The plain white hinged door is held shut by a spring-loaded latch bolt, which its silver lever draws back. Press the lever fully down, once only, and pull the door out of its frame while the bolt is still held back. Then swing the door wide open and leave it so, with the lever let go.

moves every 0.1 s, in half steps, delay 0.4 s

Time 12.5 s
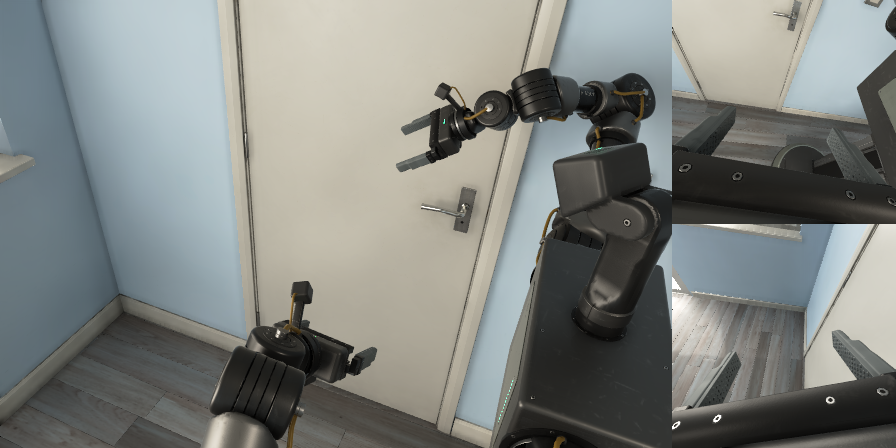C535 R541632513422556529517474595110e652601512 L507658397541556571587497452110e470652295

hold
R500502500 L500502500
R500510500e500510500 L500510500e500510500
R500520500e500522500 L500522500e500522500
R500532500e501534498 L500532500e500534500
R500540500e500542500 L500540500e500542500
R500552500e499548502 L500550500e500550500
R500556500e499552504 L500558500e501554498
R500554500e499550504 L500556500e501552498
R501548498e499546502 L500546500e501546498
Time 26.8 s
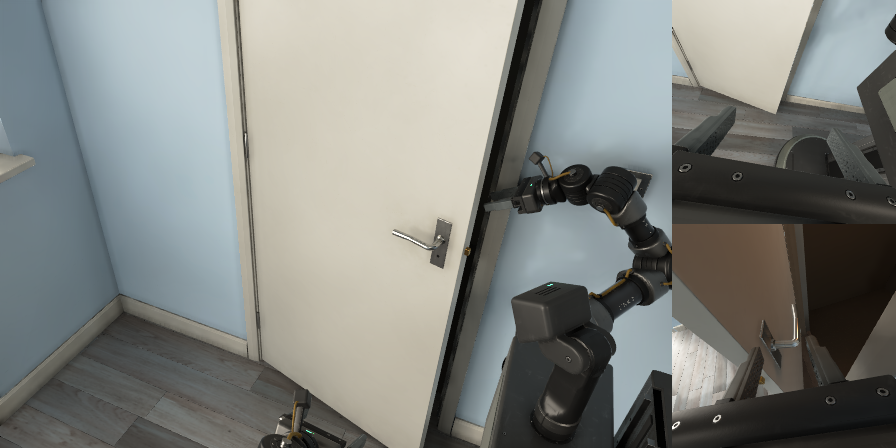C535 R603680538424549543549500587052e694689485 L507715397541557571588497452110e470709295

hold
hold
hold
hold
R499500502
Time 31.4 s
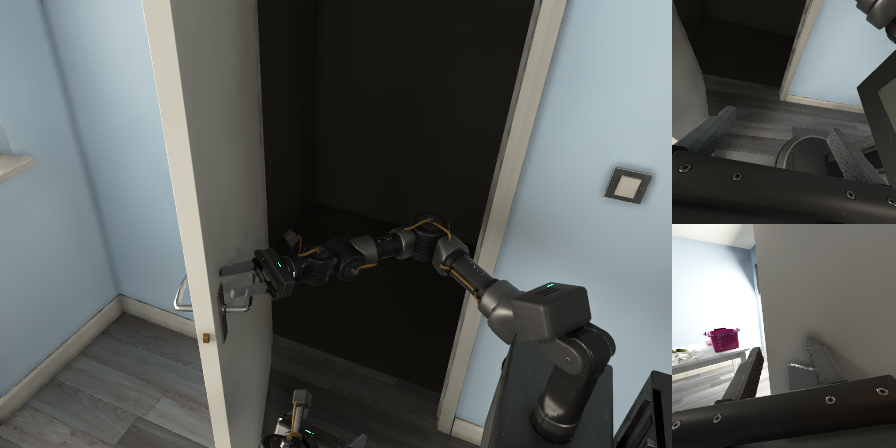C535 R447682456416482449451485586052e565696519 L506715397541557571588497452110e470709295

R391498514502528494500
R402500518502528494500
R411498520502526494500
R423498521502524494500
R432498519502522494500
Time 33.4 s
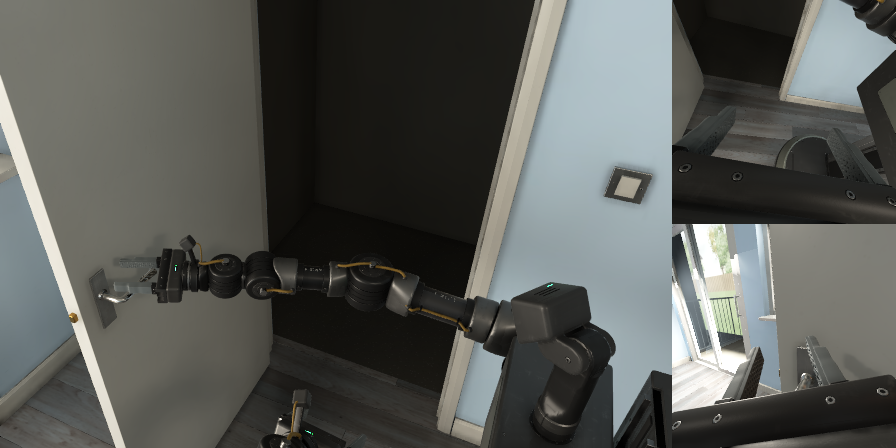C535 R393682460401492489490483598052e525693472 L506715397541556571587497452110e470709295

R599506486e563492579
R585504488
R569504493
R538500497
R517500498
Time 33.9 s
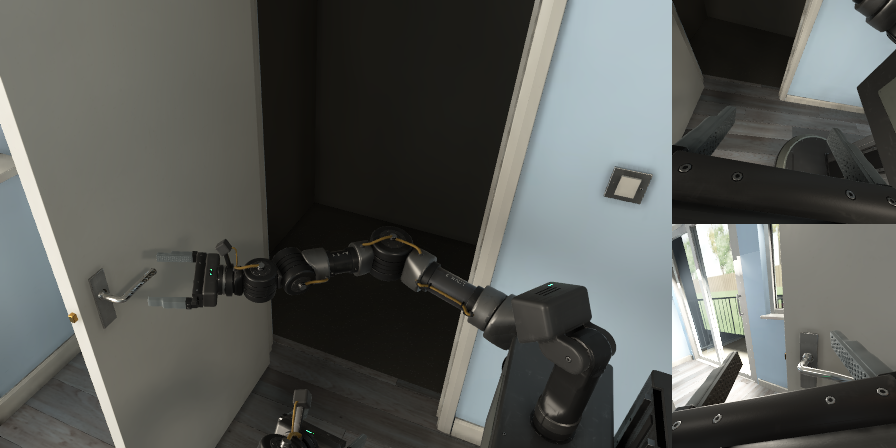C535 R414683459401492490491483598110e538691494 L507715397541556571587497452110e470709295

hold
hold
hold
R500500500
hold
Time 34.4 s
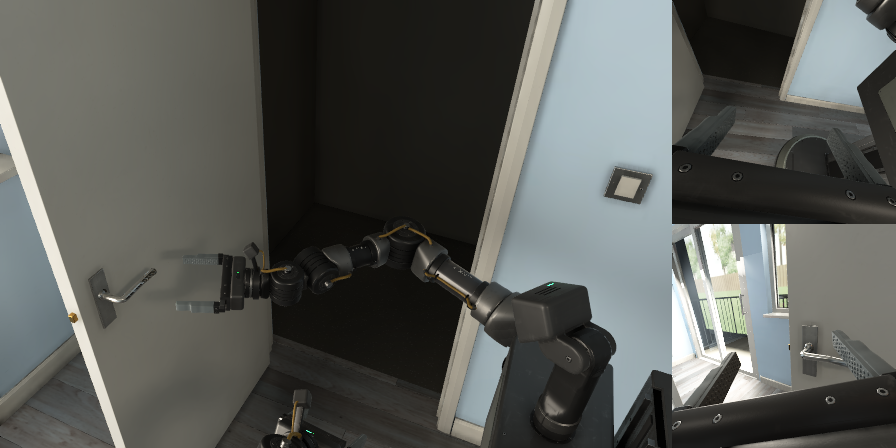C535 R426684457401492489491483598110e547690504 L507715397541556571587497452110e470709295

hold
hold
hold
hold
hold
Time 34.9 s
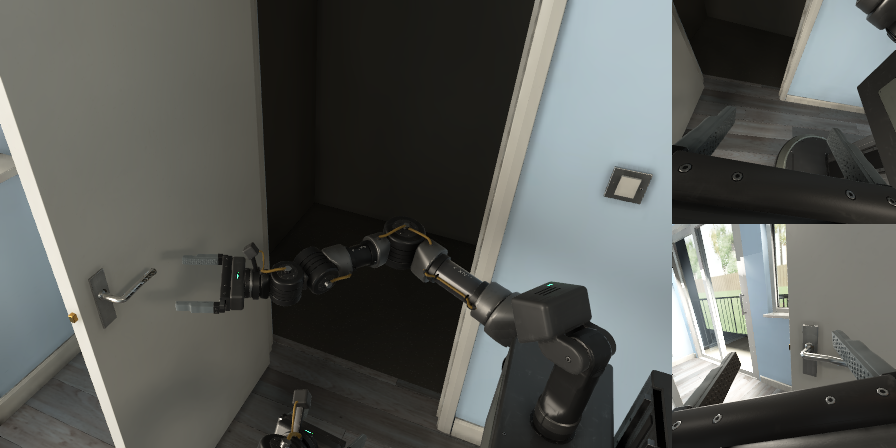C535 R426684457401492489491483598110e547690504 L506715397541556571587497452110e470709295

hold
hold
hold
hold
hold
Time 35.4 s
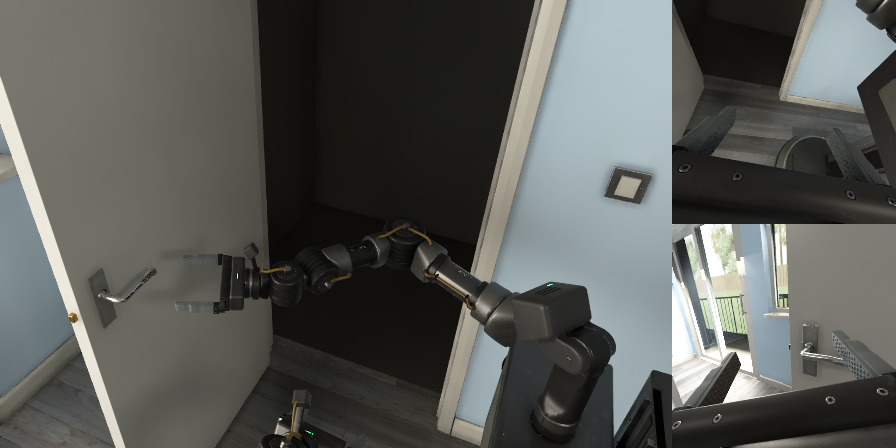C535 R426684457401492489491483598110e546690504 L506715397541556571587497452110e470709295

done
